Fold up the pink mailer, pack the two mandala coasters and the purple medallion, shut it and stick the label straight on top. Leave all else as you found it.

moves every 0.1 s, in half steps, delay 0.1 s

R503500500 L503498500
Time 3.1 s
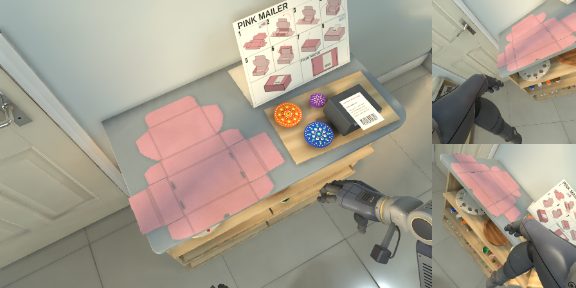C562 R563696305500600500430500571096t515488623i521606624m504606625r487607622l472604602e598697235 L499685252500600500570500429096t515512623i521394624m504394625r487393622l472396602e499674168

B502502498
B509507494
B518513489
B527519484
B535525479
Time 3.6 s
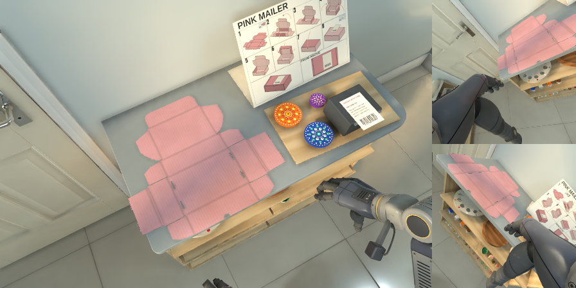C562 R560696307500600500432500573096t515488623i521606624m504606625r487607622l472604602e594697236 L494684256500600500568500427096t515512623i521394624m504394625r487393622l472396602e494674171

B541530474
B546533471
R501498498 B550535469
B553537468
B554538467
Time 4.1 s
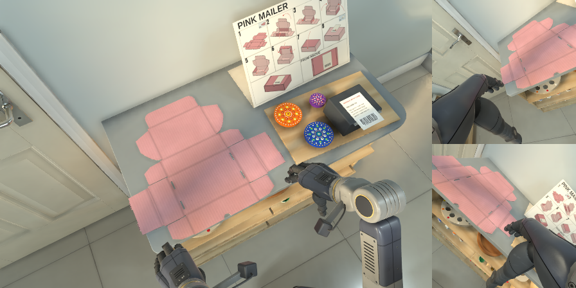C562 R541696319500600500440500580096t515488623i521606624m504606625r487607622l472604602e570697243 L470685274500600500560500420096t515512623i521394624m504394625r487393622l472396602e463674189

B553537467
B550535469
B545532471
B540529474
B534525479
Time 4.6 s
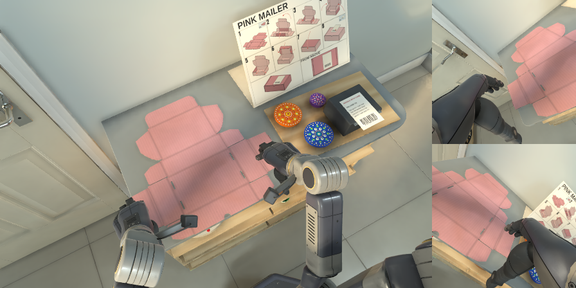C562 R523696334501600500450500587096t515488623i521606624m504606625r487607622l472604602e541697256 L446685298501600500550500413096t515512623i521394624m504394625r487393622l472396602e429674215

B526519484
B518513489
B509507494
hold
hold
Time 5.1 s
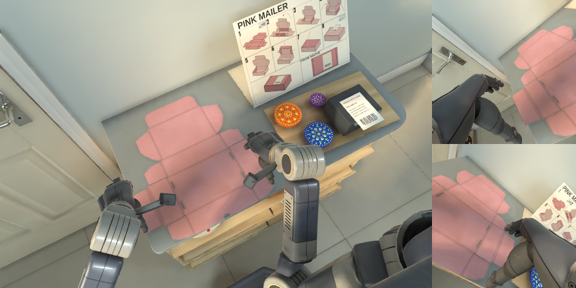C562 R516696340501600500454500589096t515488623i521606624m504606625r487607622l472604602e529697263 L438685308501600500546500411096t515512623i521394624m504394625r487393622l472396602e415674228

hold
hold
hold
hold
hold
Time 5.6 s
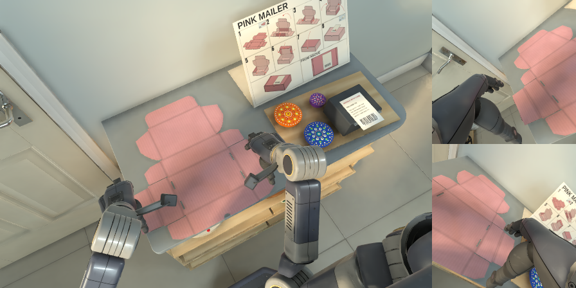C562 R516696340501600500454500589096t515488623i521606624m504606625r487607622l472604602e529697262 L438685308500600500546500411096t515512623i521394624m504394625r487393622l472396602e415674228

hold
hold
hold
E491508
E473524
E455539
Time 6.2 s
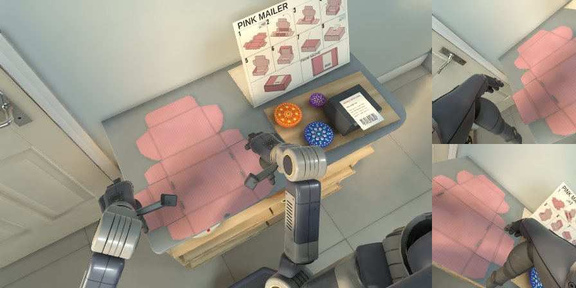C562 R516696340500600500454500589096t515488623i521606624m504606625r487607622l472604602e529697262 L438685308500600500546500411096t515512623i521394624m504394625r487393622l472396602e415674228

E453541
E467528
hold
hold
hold
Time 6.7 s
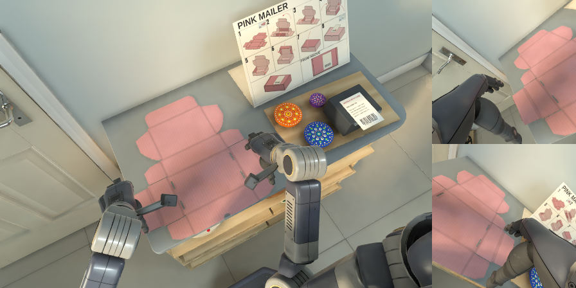C562 R516696340500600500454500589096t515488623i521606624m504606625r487607622l472604602e529697262 L439685308500600500546500411096t515512623i521394624m504394625r487393622l472396602e415674228

hold
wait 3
Ri499500500m500490500r500497501
Ri497500500m500466493r500476499l501488505
Ri495500500m501446471r501442481l505457504
Ri495500500m502452457r502441455l507438480
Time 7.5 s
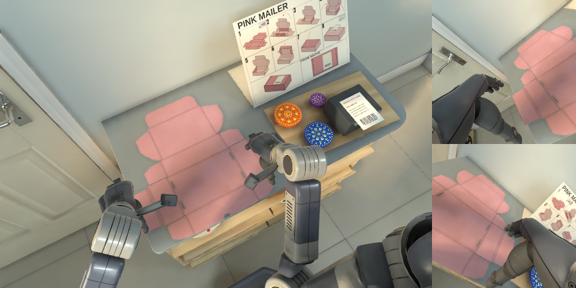C562 R516696340500600500454500589095t515488623i520606624m504591624r487598623l472601604e529697262 L439685308500600500546500411096t515512623i521394624m504394625r487393622l472396602e415674228

Rm501475463r503464451l505452456
Rl503480459
Rm501498493
Rm501500495r500500497l500501492
Rm500500496r500500498
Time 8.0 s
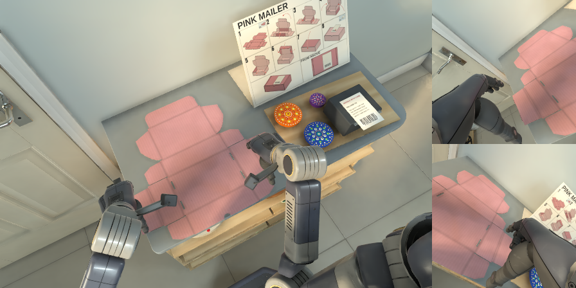C562 R516696340500600500454500589072t515488623i515605624m506544578r490539571l479538564e529697262 L439685308500600500546500411096t515512623i521394624m504394625r487393622l472396602e415674228

R500498500r500500498
R493496503502496502500r500500498
R483490505504490503500r500500498e498500512
R472484509505486505500e498500520
R461480513507480507500r500501499e495498524
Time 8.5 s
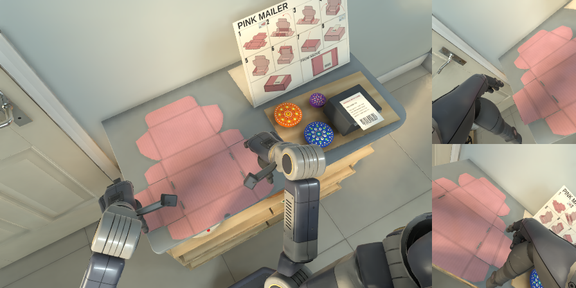C562 R514695341499600501451499587072t515488623i515605624m506544575r490539568l478539560e529697264 L439685308500600500546500411096t515512623i521394624m504394625r487393622l472396602e415674228

R452474515509476508500r500501499e496496530
R446468516513472509500e497498536
R440464516515466509500e498498540
R434462515515462507500e499496547
R434460513517460505500e504496552
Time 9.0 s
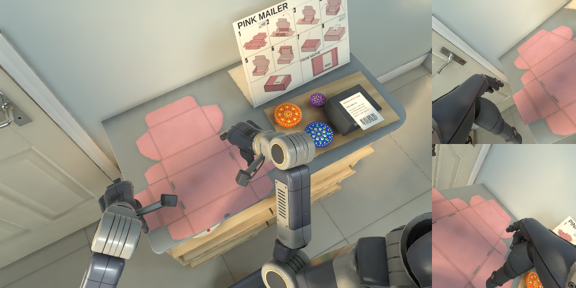C562 R499688345492599509431487571072t515488623i515605624m506544575r490540566l478539560e527696272 L439685308500600500546500411096t515512623i521394624m504394625r487393622l472396602e415674228

R435460509517458505500e507496556
R437464508518456504500e513496560
R442470505518456502500e518496563
R451478502516454499500e524496564
R459488502515454495500e529494567
